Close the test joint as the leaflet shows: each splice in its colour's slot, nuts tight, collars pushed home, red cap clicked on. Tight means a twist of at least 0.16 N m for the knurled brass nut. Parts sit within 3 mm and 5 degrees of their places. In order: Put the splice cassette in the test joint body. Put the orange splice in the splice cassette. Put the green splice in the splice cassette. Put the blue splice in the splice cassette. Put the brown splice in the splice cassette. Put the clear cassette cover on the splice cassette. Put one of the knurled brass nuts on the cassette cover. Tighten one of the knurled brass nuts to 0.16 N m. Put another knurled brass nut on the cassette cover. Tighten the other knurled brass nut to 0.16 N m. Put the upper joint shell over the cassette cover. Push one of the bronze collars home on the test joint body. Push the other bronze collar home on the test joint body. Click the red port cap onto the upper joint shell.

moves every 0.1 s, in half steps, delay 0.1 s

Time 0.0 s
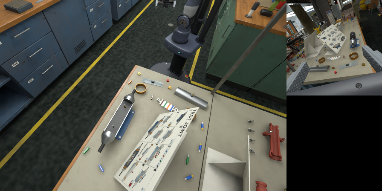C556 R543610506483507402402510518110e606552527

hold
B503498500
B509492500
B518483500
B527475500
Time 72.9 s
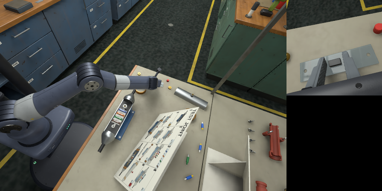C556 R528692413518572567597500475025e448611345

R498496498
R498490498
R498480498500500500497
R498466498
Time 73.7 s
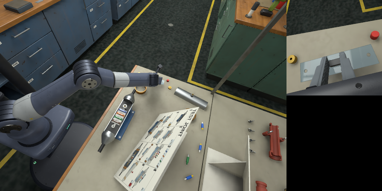C556 R528684413518572567597500475023e446605344

R498492498
hold
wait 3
R496496500
hold
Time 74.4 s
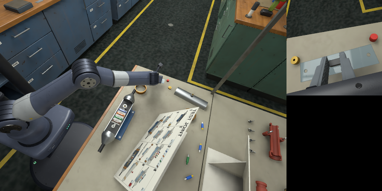C556 R528682413518572567597500475023e446605344

hold
hold
R492484490504508502500
R487470482506516502500
R483456473508522502500
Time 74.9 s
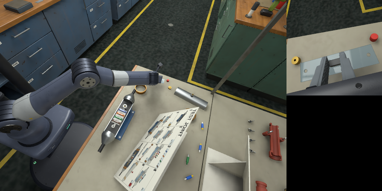C556 R527680412520571568596501471023e444600343

R479454467510528504500
R475450461510530504500
R471450457508532502500
R468452453508534502500
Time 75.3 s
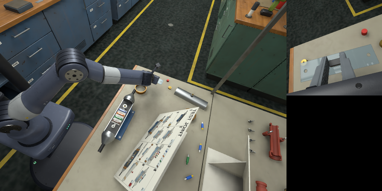C556 R523670404532567567587506452023e435584338

R468456451508534502500
R466460447506536502500
R466464445506536502500
R464470443504534502500
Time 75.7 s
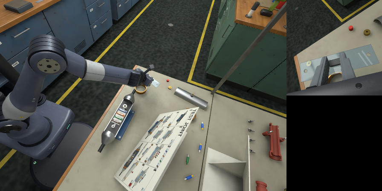C556 R516661393549564560571510431023e423571333

R462474439504536502500
R462476439502536500500
R462480437502536500500
R460486437502536502500
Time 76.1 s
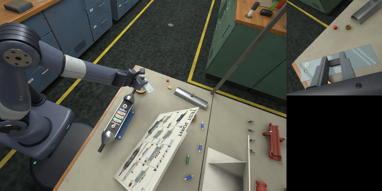C556 R508656380563563546550512414023e411562329

R458490433500536502500
R456494433498536502500
R456498433498536502500
R456502431498536502500
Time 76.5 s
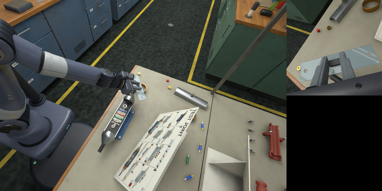C556 R499654366572563528525513404023e400557326

R458506431498536504500
R456510433496536506500
R456516433494536506500
R456520433494534506500
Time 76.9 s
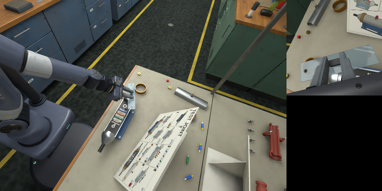C556 R490655351575566506498511401023e393554324

R458522435492534508500
R458524439492534508500
R460528443490532510500
R469526455492526510500
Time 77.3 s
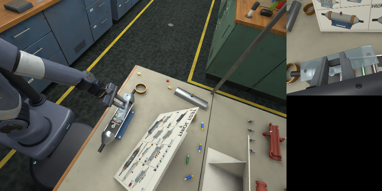C556 R481660337570570484473505404023e392554324

R479520467494520506500
R487510482496510504500
R496502494498504502500
hold
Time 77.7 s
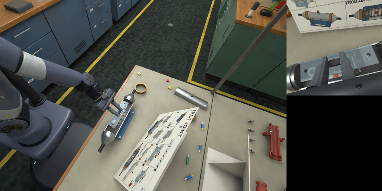C556 R477664331564572473461500408023e393554325

R500500498
R498502498
R498512500
R500520500
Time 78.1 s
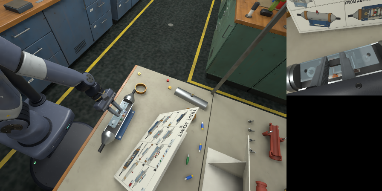C556 R477664331564572472461500408023e394555325

R500518500
R500510498
R498510498
R498512498
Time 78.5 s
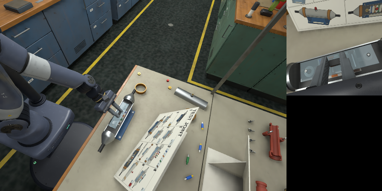C556 R477668331564572473461499408023e397556327

R498512498
R500508498
R500504498
hold
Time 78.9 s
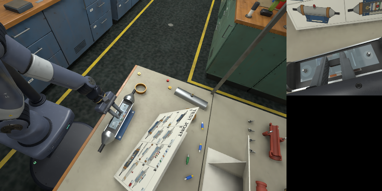C556 R477670331564572472461499408024e399557327

R498502500
hold
R498502498500500502509
hold
hold
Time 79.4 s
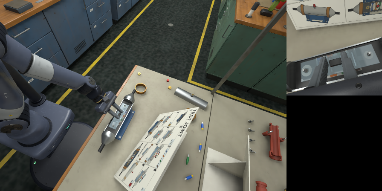C556 R477670331563572472461499408032e399557327

R500502498
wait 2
R498480498500498498500
R496462500500492498500
R490462506500480498500
R484474513500470498500
